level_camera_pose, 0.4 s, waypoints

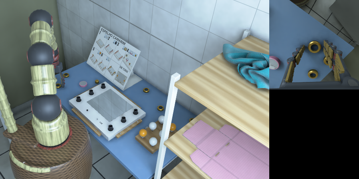R -469 1283 1488, 0 100 1, -98 0 19, 64. Base. Camera 1307, 3 66 75, 100 -5 0
R383821622500600501402500519064 B500500500

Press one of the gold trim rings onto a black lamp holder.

R383821622500600501402500519033
